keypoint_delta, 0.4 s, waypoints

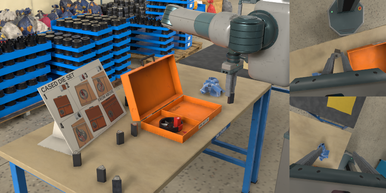R 589 430 1951, 0 100 0, 90 0 -43, 128. L 425 699 1631, 0 100 0, -69 0 -73, 27. Base. Camera 1589, 0 40 92, 100 0 0

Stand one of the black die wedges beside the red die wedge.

R500500499 L382439417515500525486501475 B500500500
